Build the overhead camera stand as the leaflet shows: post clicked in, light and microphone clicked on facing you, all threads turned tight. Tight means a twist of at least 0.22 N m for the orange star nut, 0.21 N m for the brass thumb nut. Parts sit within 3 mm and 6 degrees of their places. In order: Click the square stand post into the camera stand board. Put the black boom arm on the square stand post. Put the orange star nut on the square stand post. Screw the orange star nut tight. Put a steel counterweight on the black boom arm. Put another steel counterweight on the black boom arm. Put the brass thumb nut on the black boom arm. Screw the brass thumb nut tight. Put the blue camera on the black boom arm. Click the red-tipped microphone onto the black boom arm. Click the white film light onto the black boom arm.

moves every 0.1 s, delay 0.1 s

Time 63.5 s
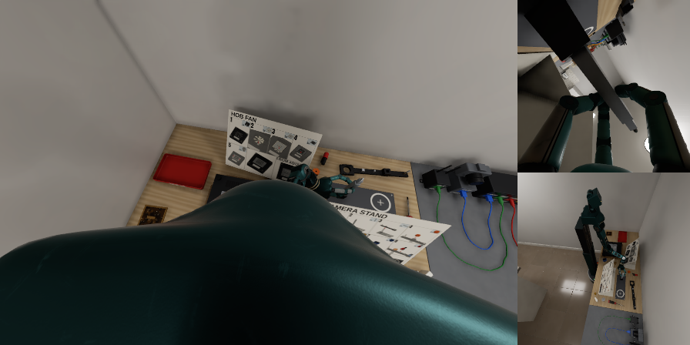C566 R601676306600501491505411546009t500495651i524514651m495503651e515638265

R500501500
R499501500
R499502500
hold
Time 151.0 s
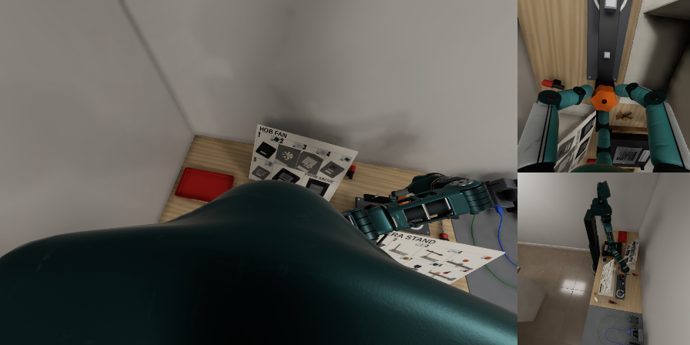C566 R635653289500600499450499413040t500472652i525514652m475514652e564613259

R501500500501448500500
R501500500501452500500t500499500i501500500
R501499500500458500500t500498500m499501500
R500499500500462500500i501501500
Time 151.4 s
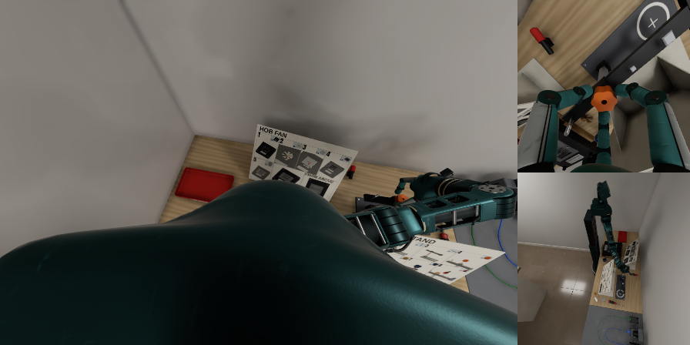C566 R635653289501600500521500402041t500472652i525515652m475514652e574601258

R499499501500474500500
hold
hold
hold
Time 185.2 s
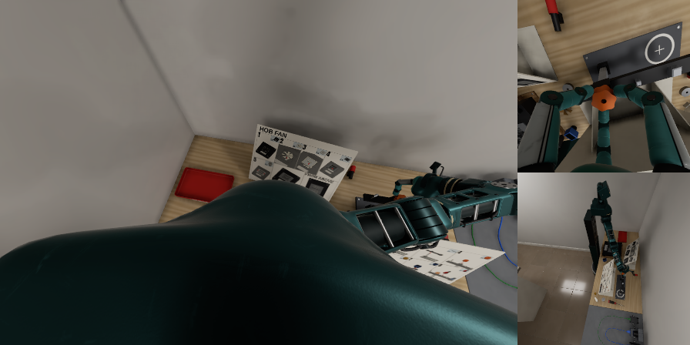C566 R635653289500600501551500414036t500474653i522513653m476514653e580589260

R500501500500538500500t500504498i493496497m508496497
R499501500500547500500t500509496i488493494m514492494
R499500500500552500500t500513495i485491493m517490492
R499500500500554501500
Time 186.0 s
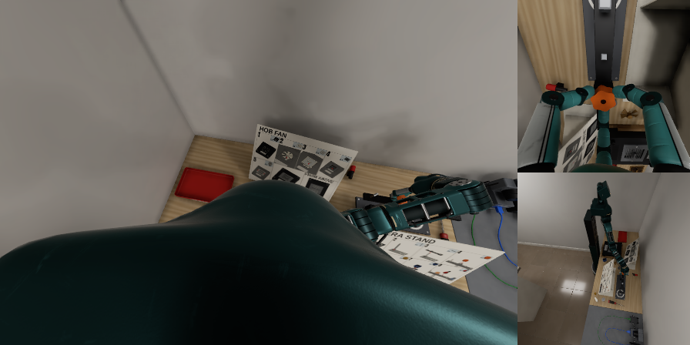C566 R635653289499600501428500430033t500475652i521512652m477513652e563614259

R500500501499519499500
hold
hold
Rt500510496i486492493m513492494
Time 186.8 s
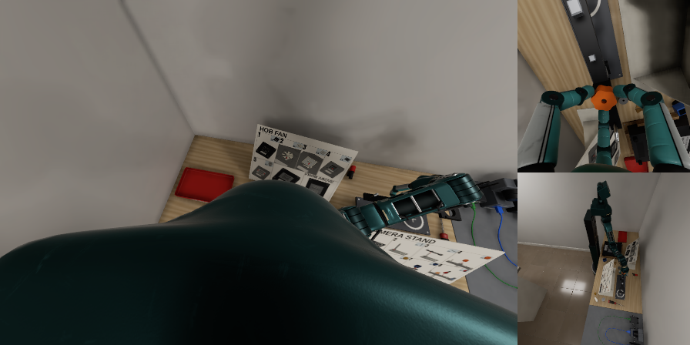C566 R635653289500600500417500444036t500474652i523513653m477514653e561616261

R500501500500457501500t500498500i501501499m498501499
R501500500500450500500t500496500i502501499m497502500
R501500500501448500500i502501499
R500500500501449500500i502501500m499501500
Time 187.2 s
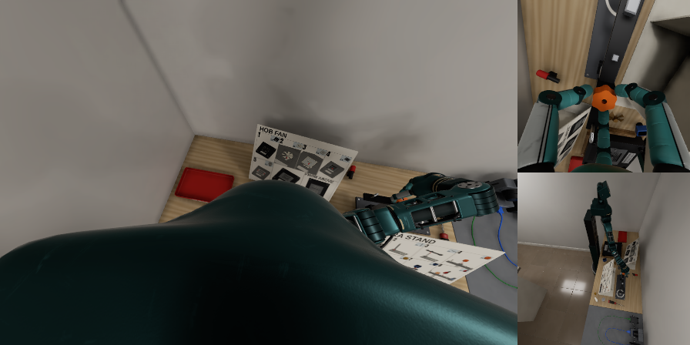C566 R635653289500600499465499406042t500471652i525514653m474515652e565612259

R500499500501450500500i502501500
R500499500500456500500
R501499501500462500500
R500500501500467500500m499500500
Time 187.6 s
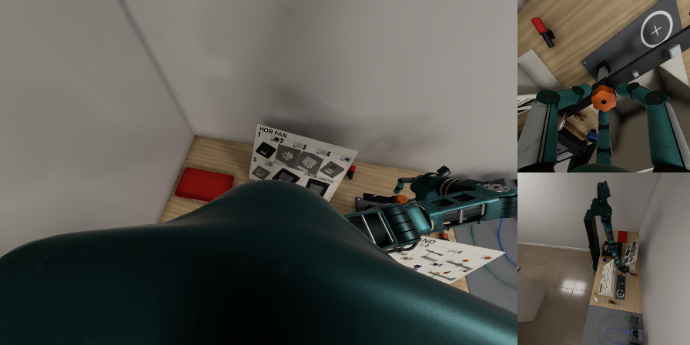C566 R635653289500600499531499405044t500469652i527515653m474515652e575599259

R500499500500479500500
R499499500500492500500
hold
hold
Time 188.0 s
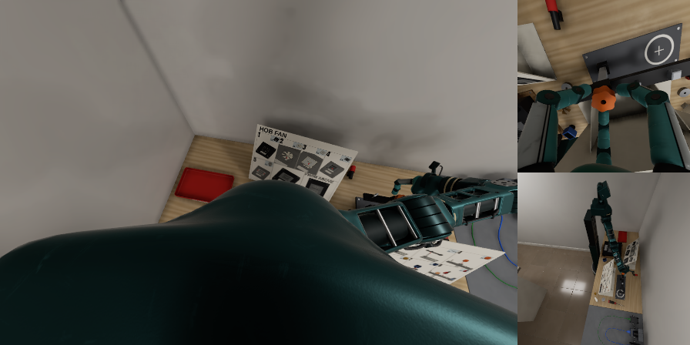C566 R635653289500600499554499416045t500469652i527515652m473515652e580587261

Rt500502500i498499500m501499500
R500500500500502500500t500505500i496497500m504498500
R501500500500504500500
R500501499500508500500t500505500i496497500m504498500
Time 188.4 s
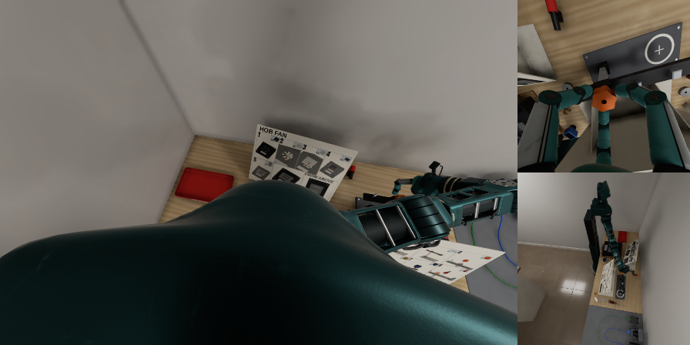C566 R635653289500600499552499415040t500473652i524514653m475515652e580588261

R500501499500521500500t500505500i496497500m499500500
R500500500500534500500t500500499i496497500
R500500500500543500500t500505498i495497498m506497498
R499501499500549500500t500508497i489494495m513492495
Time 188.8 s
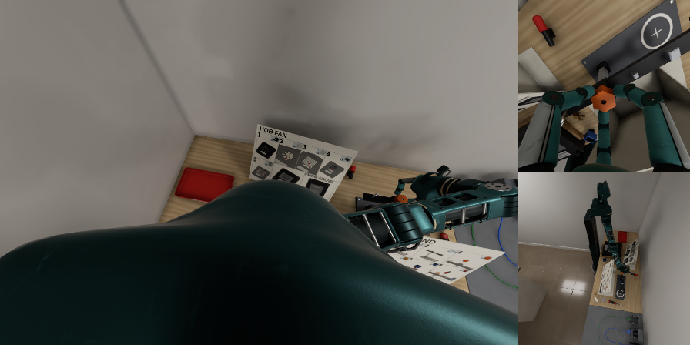C566 R635653289500600499520499402037t500474652i522513653m474515653e576598259

R498501499501553500500t500512495i485492492m518490492
R498500500501555500500t500513495i486492493m516490493
R499500501500548499500
R500500501500535499500m513492494
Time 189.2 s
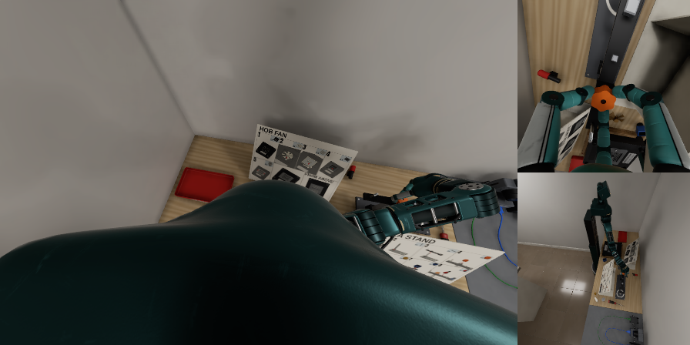C566 R635653289499600501449500414034t500475652i521512652m477513652e565612258

R500500500500494500500
hold
R499500500t500511496m516491494
hold
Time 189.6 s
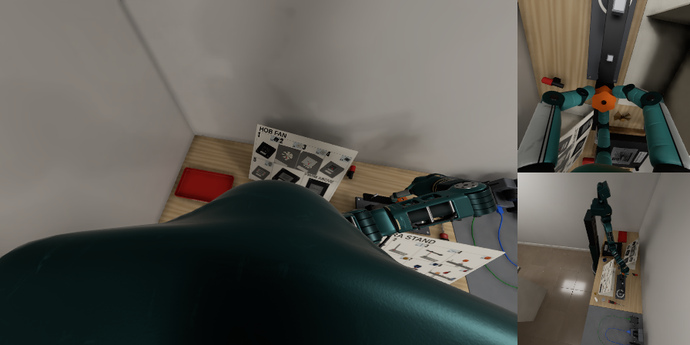C566 R635653289500600501447500415034t500476652i521512652m476514652e564613258

hold
R498500500500524501500
R499500500500544501500
R499500501500536500500
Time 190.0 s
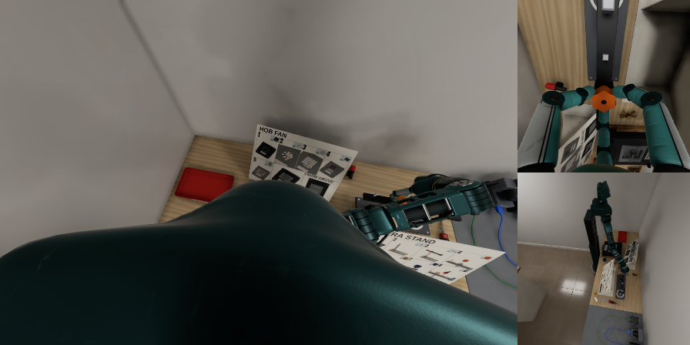C566 R635653289499600501430500429034t500476652i521512652m476514653e563614259

R499500501500515499500
hold
hold
Rt500508497i488494495m511494495
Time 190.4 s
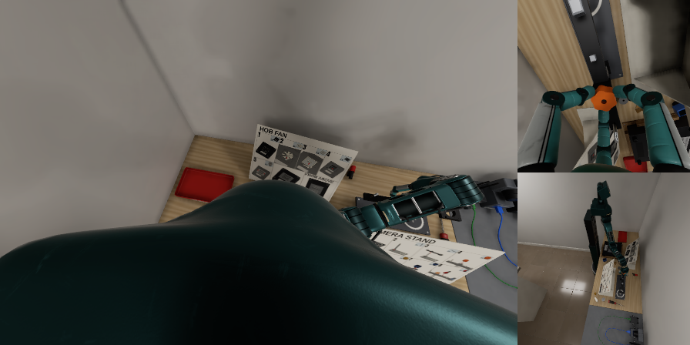C566 R635653289500600501416500445033t500476652i521512652m477513652e561616261

Rt500503499i496498499m504498499
Rt500499500i501500500m499500500
Rt500499500
Rt500498500i501501500m498501500
Rt500498500i501501500m498501500
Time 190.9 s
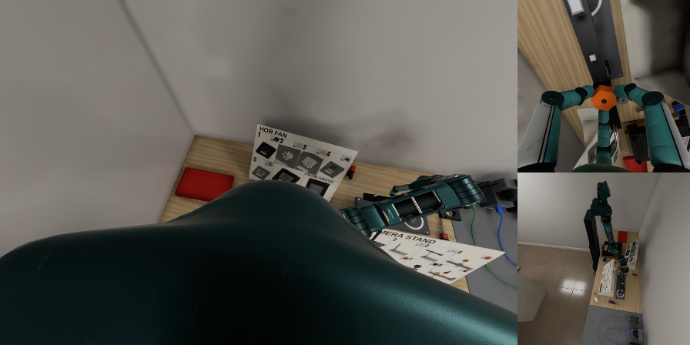C566 R635653289500600501416500445037t500474653i523513653m476514653e561616261

Rt500494500i505503500m495503500
Rm497502500
hold
hold
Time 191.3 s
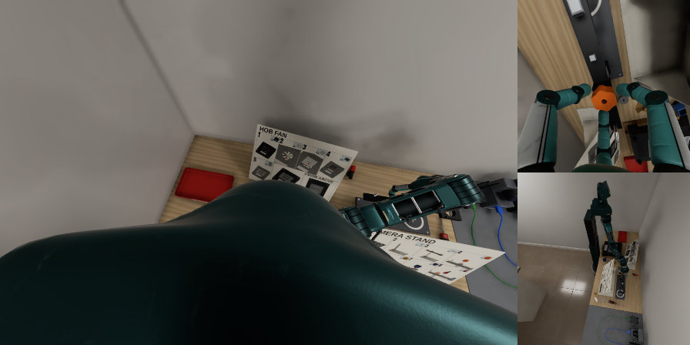C566 R635653289500600501416500446047t500468653i527516653m472516653e560616261

hold
hold
R500489500t500496500i503502500m496502500
R498478501499499499500
R491471504498490497500
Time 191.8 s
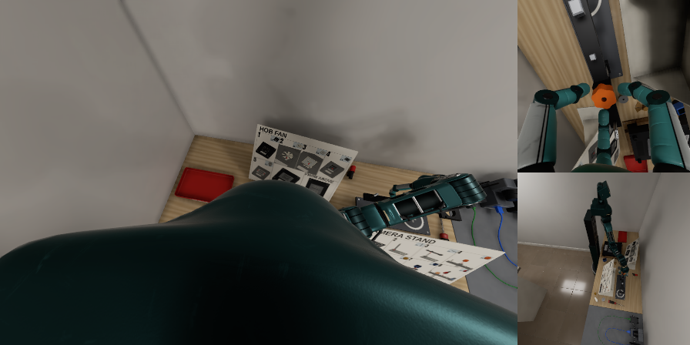C566 R635650289500600501416500446051t500466653i530517653m471517653e561616261

R482473509497480494500
R474479512495471491500
R469487514494466490500
R467495514492464490500
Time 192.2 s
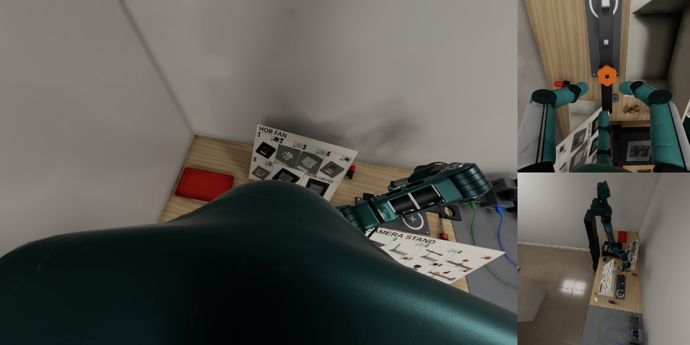C566 R628641293511599497437504423056t500464653i531518653m469518653e558618262

R468500514492463489500
R469505512491463489500
R470510510490463489500
R471514509489464489500
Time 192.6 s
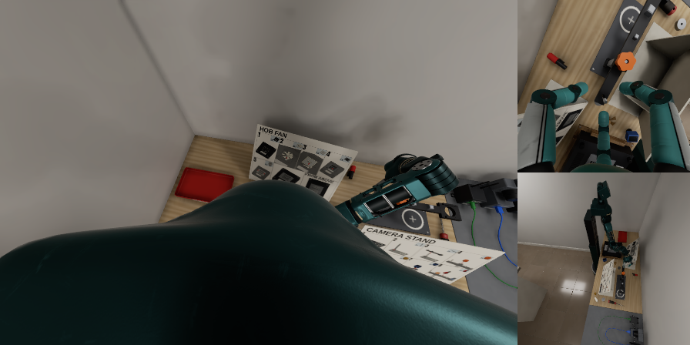C566 R615641298530595495485500401056t500464653i531518653m469518653e549625263

R472517508488464488500
R474520506488465488500
R476524503487465488500
R478527501486465489500
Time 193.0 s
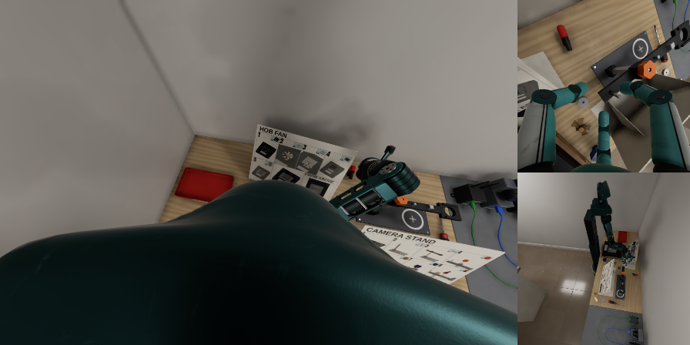C566 R604648301548588499534481408056t500464653i531518653m469518653e537632261

R479529499485465489500
R482530496485466488500
R485531494484466488500
R487532493483466489500
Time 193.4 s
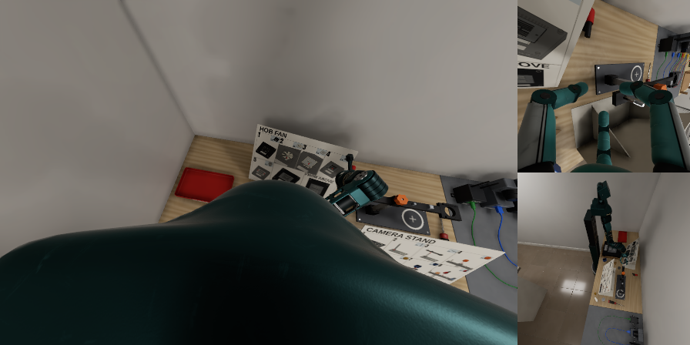C566 R596660300560579508567455441056t500464653i531518653m469518653e525637256

R490531492482466490500
R493530490482466491500
R495528490481466492500
R496526489480466494500
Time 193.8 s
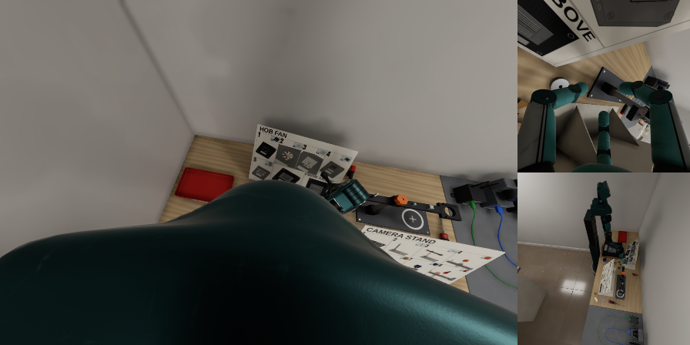C566 R593673297564574520576436492056t500464653i531518653m469518653e516640252

R496523490479467495500
R497521490479467497500
R498519491479467499500
R500517492479467501500
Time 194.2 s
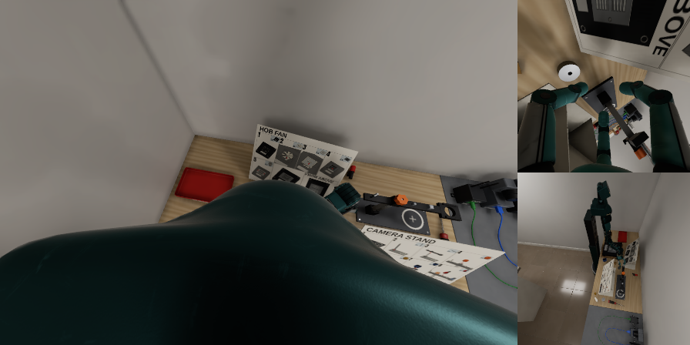C566 R591682293557577528563437546056t500464653i531518653m469518653e514640250

R500516493478467502500
R500513494478467505500
R501511495479467507500
R501509496480467509500
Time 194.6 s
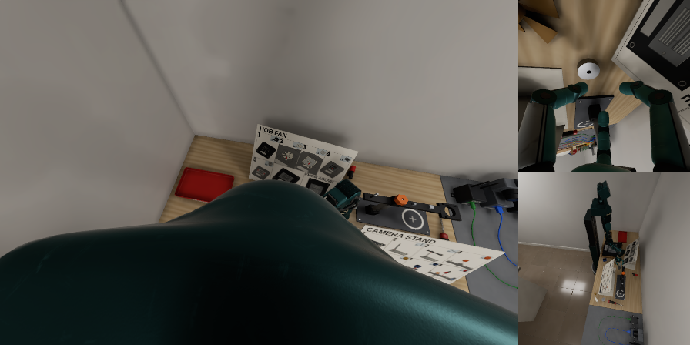C566 R591689289540588526533460585056t500464653i531518653m469518653e518639253

R501509496480467510500
R502508497481468511500
R502508498483470511500
R502509499486473511500
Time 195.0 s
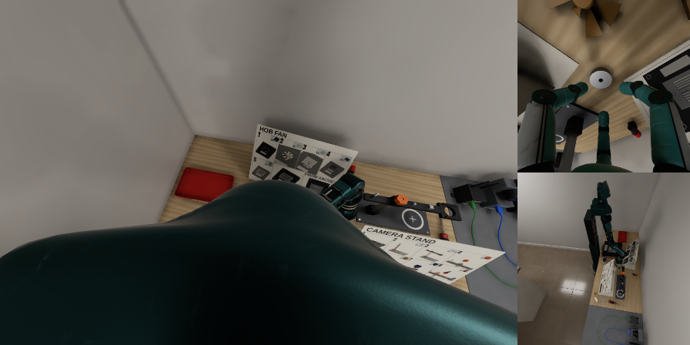C566 R591693288516598513492488599056t500464653i531518653m469518653e525637259

R502510499489477510500
R501512499492483508500
R500513500495489505500
R500508500497494502500
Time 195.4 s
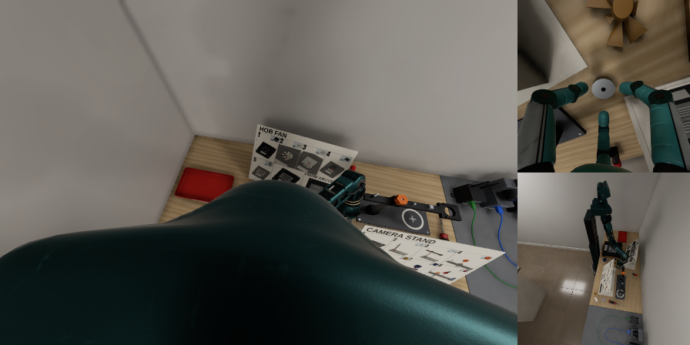C566 R591698287501600501464499593056t500464653i531518653m469518653e530634264

R500503500
hold
hold
R500504500501501500500
R500508501
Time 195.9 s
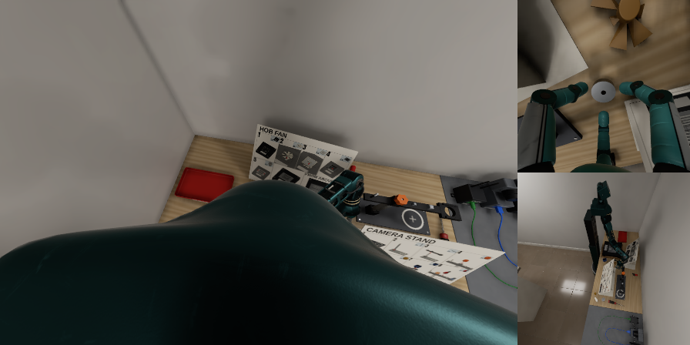C566 R591699287500600500461500592056t500464653i531518653m469518653e531634264

R500511501
R500510500
R500509500
R500506500
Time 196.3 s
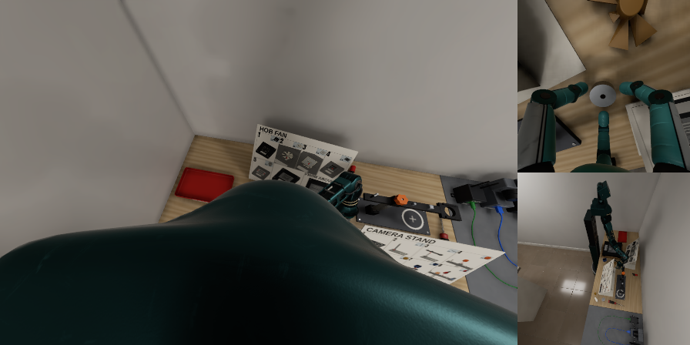C566 R591703287500600500461500592056t500464653i531518653m469518653e532633265

hold
R500501500
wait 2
Rt500503500i497498500m503498500
Rt500505500i495497500m505497500
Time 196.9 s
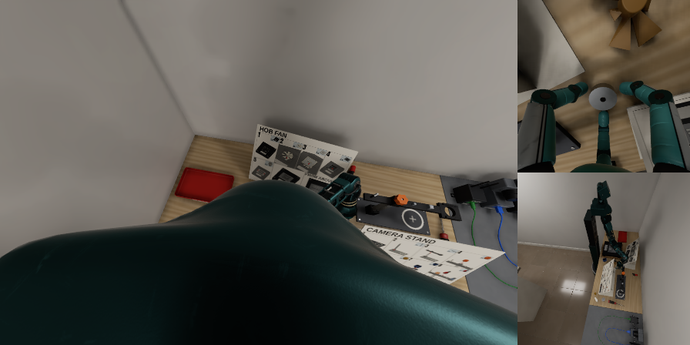C566 R591705287500600500462500592056t500464653i531518653m469518653e532633265

Rt500505500
Rt500505500i495497500m505497500
Rt500505500i495497500m505497500
Rt500505500i495497500m505497500
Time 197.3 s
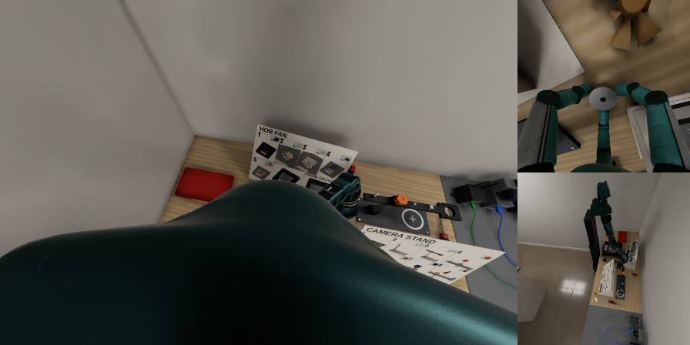C566 R591705287500600500462500592043t500470653i526515653m474515653e532633265

Rt500500499i495497500m505497500
Rt500504498i494497497m505497497
Rt500509497i490494495m510494495
Rt500513496i486492493m514492493
hold
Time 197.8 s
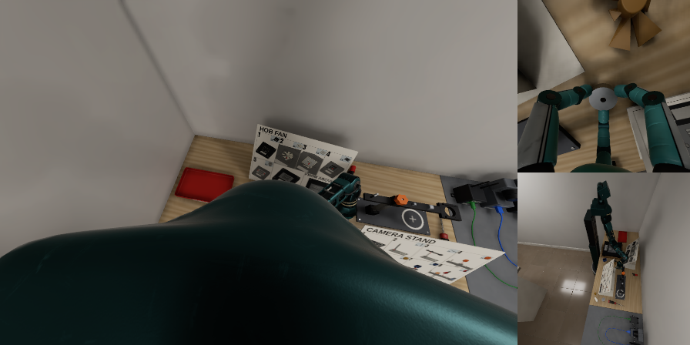C566 R591705287500600500462500592038t500472652i523513652m476514652e532633265

Rm514492494
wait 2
R500491500
R499481500
R496473500500499499500
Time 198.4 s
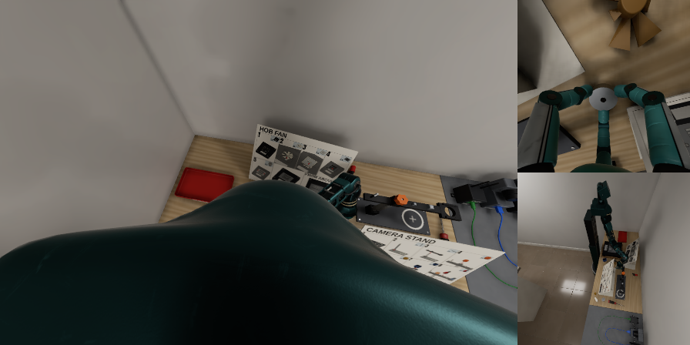C566 R591704287500600500462500592037t500472652i523513652m477513652e532633265

R490468500500497499500
R481465504500490500500
R474463509500483501500
R468462514500475501500
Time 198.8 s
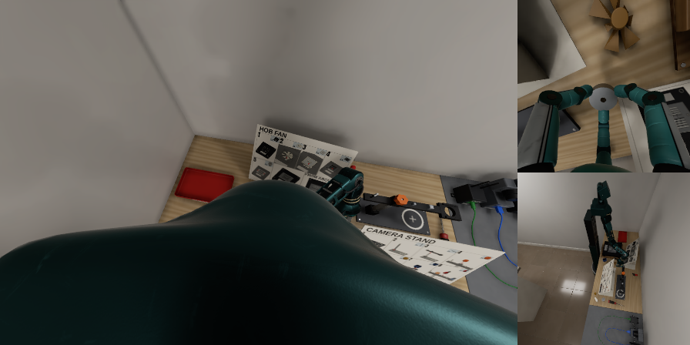C566 R587691288501600501456500590037t500472652i523513652m477513652e527636262

R464462519500469501500
R462464521500465501500
R463466522500464501500
R464467522500463501500
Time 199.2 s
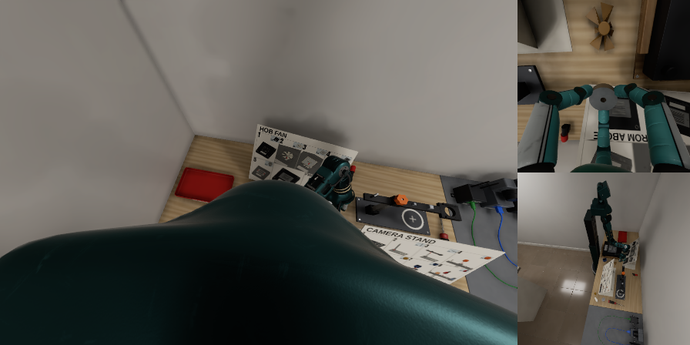C566 R573676295500600500423500564037t500472652i523513652m477513652e517639259

R465468521501464501500
R466471519501465500500
R468473518501467500500
R472476516501471500500
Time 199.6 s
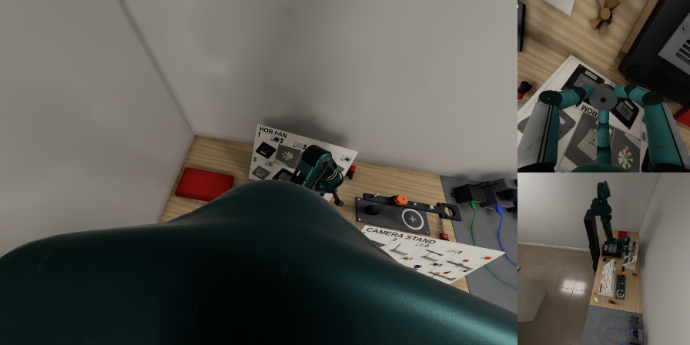C566 R558662303500600500402500518037t500472652i523513652m477513652e512639258

R477480513501476499500
R483485510500481499500
R487489507500486500500
R493493504501492500500
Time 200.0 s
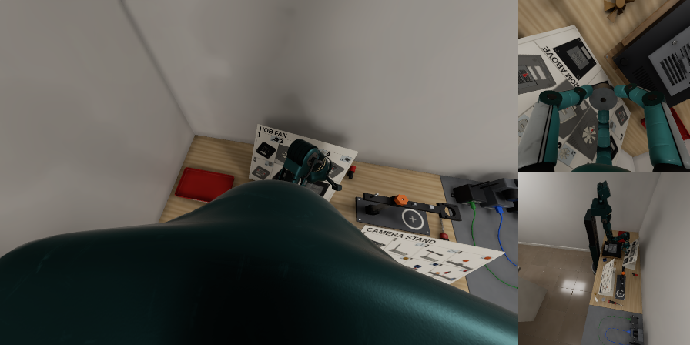C566 R548654309501600501402501481037t500472652i523513652m477513652e510639259

hold
hold
hold
hold
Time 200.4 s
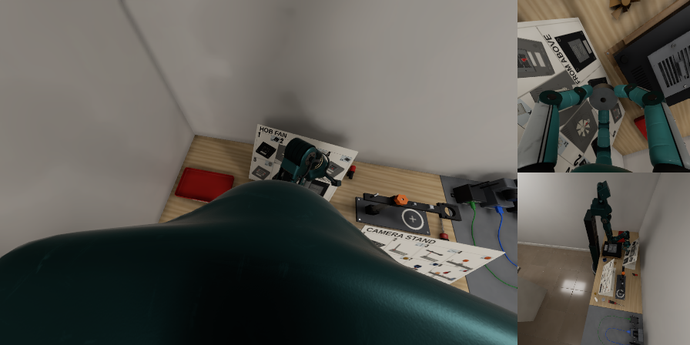C566 R546652310501600502403502475037t500472652i523513652m477513652e509639259

hold
B499500504
B496500512
B494500521
R499499499 B491500530
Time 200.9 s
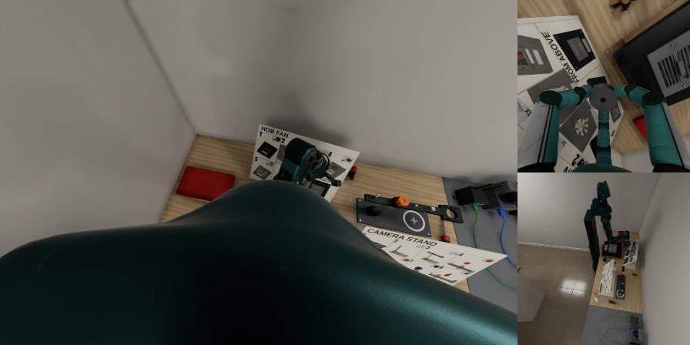C566 R546652310501600501403502475037t500472652i523513652m477513652e510639259

B489500538
B486499546
B484499553
B481499559
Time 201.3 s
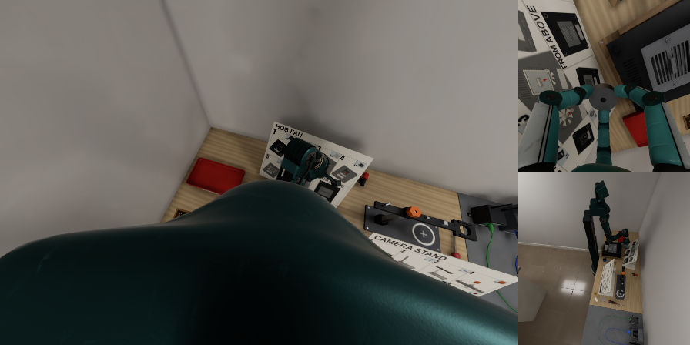C566 R546652310501600502403502475037t500472652i523513652m477513652e510639260

R499499499 B480499565
R499499499 B478499572
B477498576
B476498580
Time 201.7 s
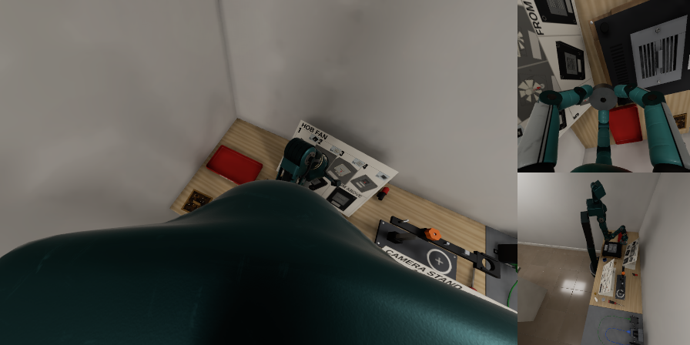C566 R546652310501600502403502475037t500472652i523513652m477513652e511639260

B475498582
B474498585
B473498586
B473498587
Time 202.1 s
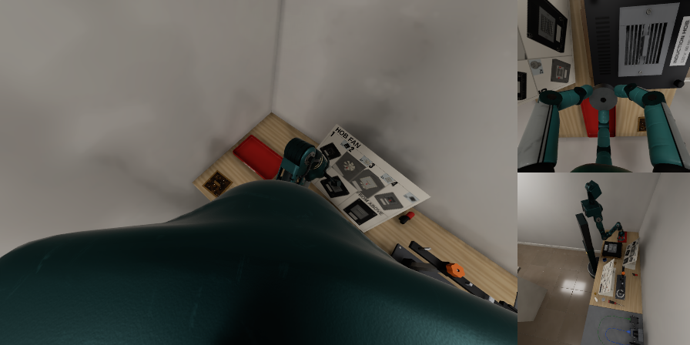C566 R546652310501600502403502475037t500472652i523513652m477513652e511639260

B474498586
B475498585
B475498582
B475498579
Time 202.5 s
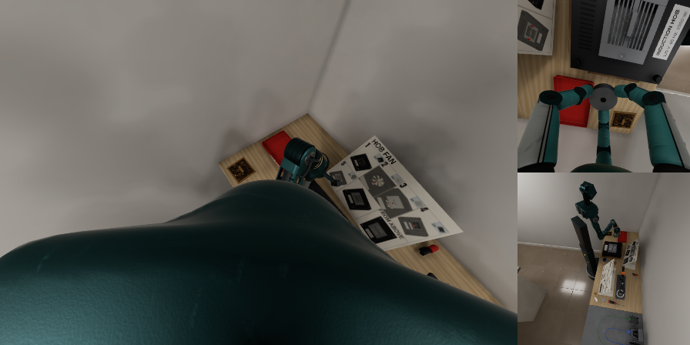C566 R546652310501600502403502475037t500472652i523513652m477513652e511639261

B477498575
B478498571
B480498565
B482498558
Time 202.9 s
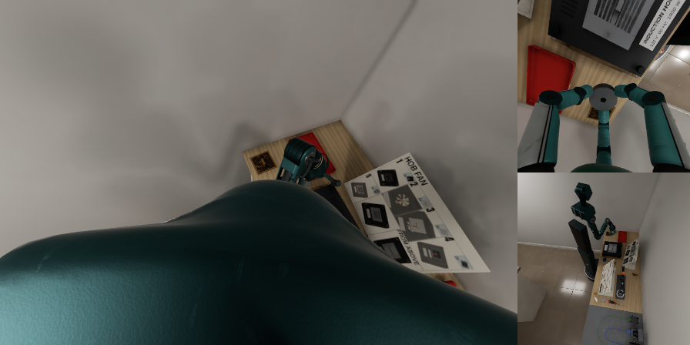C566 R546652310501600502403502475037t500472652i523513652m477513652e511639260

B485499550
Ri487491494m513491494 B487499543
Ri487491494m513491494 B489499537
Ri487491494m513491494 B491499529
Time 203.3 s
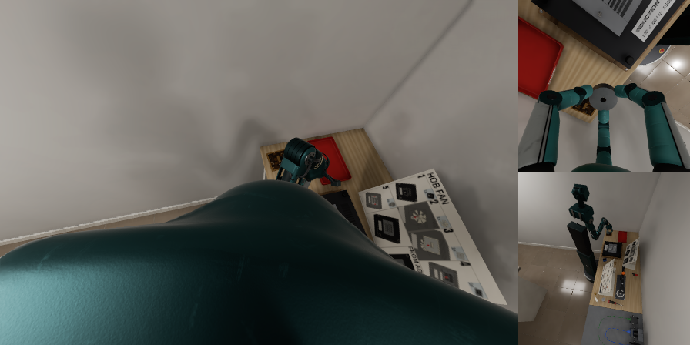C566 R546652310501600502403502475037t500472652i523513652m477513652e510639260

R501500500i487491494m513491494 B494499520
Ri487491494m513491494 B496499511
Ri487491494m513491494 B497499504
Ri487491494m513491494 B491499500
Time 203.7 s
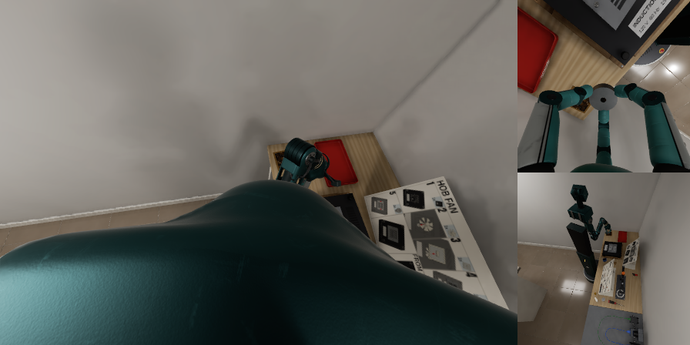C566 R546652310501600502403502475037t500472652i523513652m477513652e510639260

Ri487491494m513491494 B482499500
Ri487491494m513491494 B470499498
R499497495500500500500i487491494m513491494 B460500495
Ri487491494m513491494 B451500494
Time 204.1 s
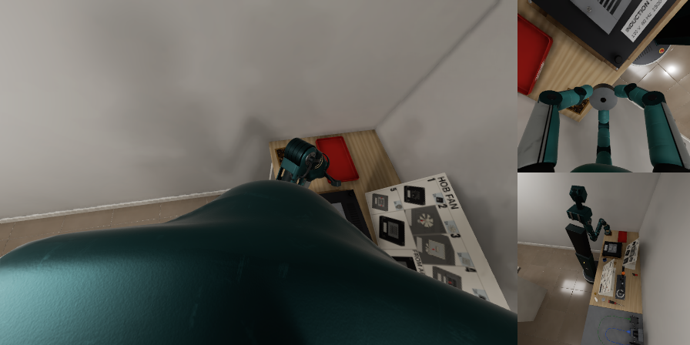C566 R546653309501600501403501475037t500472652i523513652m477513652e509639260

Ri487491494m513491494 B443500495
Ri487491494m513491494 B437500496
Ri487491494m513491494 B433500496
Ri487491494m513491494 B430501496
